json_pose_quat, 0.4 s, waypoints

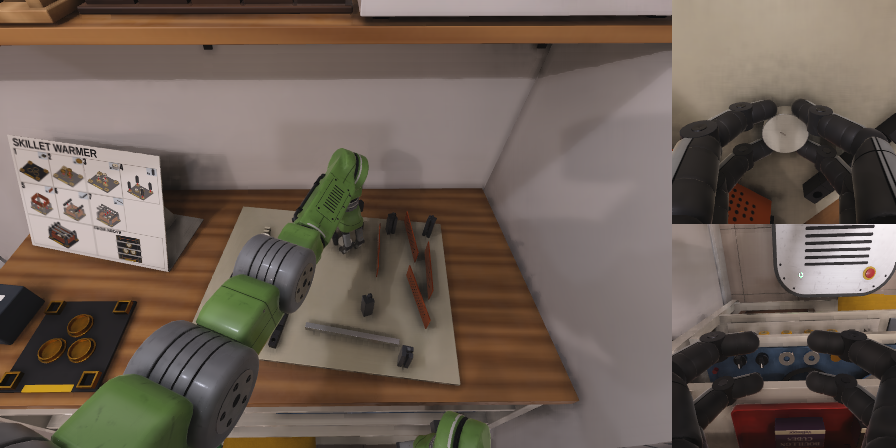R 173 -191 767, 0 0 -100, 0 100 0, 34, tips 19 -25 130, 18 25 131, -18 25 131, -18 -25 130. L 645 -25 905, 0 0 -100, 86 50 0, 11, tips 20 13 146, 18 -14 146, -18 -16 146, -18 18 146. Base. Head 0 49. Camera 111 -1 1592, 66 0 -75, 0 -100 0
{"right": {"position": [0.173, -0.191, 0.767], "rotation": [0.002, -0.001, 1.000, -0.001], "gripper": 0.034, "thumb": [0.019, -0.025, 0.130], "index": [0.018, 0.025, 0.131], "middle": [-0.018, 0.025, 0.131], "ring": [-0.018, -0.025, 0.130]}, "left": {"position": [0.645, -0.025, 0.905], "rotation": [0.002, -0.498, -0.867, 0.000], "gripper": 0.011, "thumb": [0.020, 0.013, 0.146], "index": [0.018, -0.014, 0.146], "middle": [-0.018, -0.016, 0.146], "ring": [-0.018, 0.018, 0.146]}, "base": [0.000, 0.000, 0.000], "head": [-0.001, 0.851]}

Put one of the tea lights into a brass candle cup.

{"left": {"position": [0.644, -0.024, 0.906], "gripper": 0.000, "thumb": [0.019, 0.007, 0.144], "index": [0.018, -0.004, 0.142], "middle": [-0.018, -0.004, 0.142], "ring": [-0.018, 0.007, 0.143]}, "head": [-0.003, 0.851]}
